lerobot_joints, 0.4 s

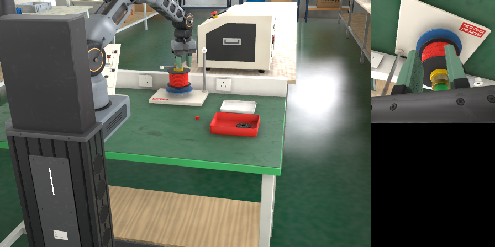R joints 23 45 77 0 57 -53, 570 -215 194, 1 0 -100, -50 86 0, 33. Torso joints 571. Base. Camera -1170 -646 651, 90 22 -38, 23 -97 -2
{"j1.pos": 23.0, "j2.pos": 45.3, "j3.pos": 76.8, "j4.pos": 0.4, "j5.pos": 57.4, "j6.pos": -53.5, "grip.pos": 35, "t1.pos": 571.4, "forward.pos": 0.0, "left.pos": 0.0, "turn_left.pos": 0.0}

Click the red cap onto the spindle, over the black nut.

{"j1.pos": 29.6, "j2.pos": 44.1, "j3.pos": 90.2, "j4.pos": 0.1, "j5.pos": 45.2, "j6.pos": -55.3, "grip.pos": 35, "t1.pos": 571.3, "forward.pos": 0.0, "left.pos": 0.0, "turn_left.pos": 0.0}
